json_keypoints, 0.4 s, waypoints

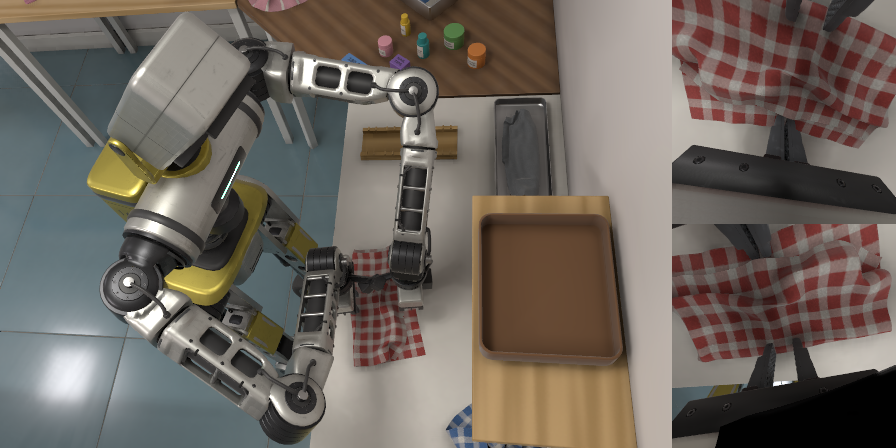R 274 -24 22, 9 4 -99, 38 -93 0, 25. L 385 23 14, -4 -2 -100, -38 93 -1, 2. Base. Camera 592 -376 1222, -30 38 -88, 92 34 -17
{"right": {"points": [262.9, -28.1, 140.9, 265.7, -2.8, 21.5, 282.8, -44.4, 21.6]}, "left": {"points": [389.9, 25.1, 133.7, 381.0, 32.9, 13.8, 389.3, 12.2, 13.9]}, "base": [0.0, 0.0, 0.000]}

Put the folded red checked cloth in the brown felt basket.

{"right": {"points": [264.0, -27.2, 145.8, 260.1, 14.4, 26.4, 290.7, -59.8, 26.5]}, "left": {"points": [389.5, 26.0, 130.7, 380.2, 33.8, 10.8, 388.5, 13.4, 10.8]}}
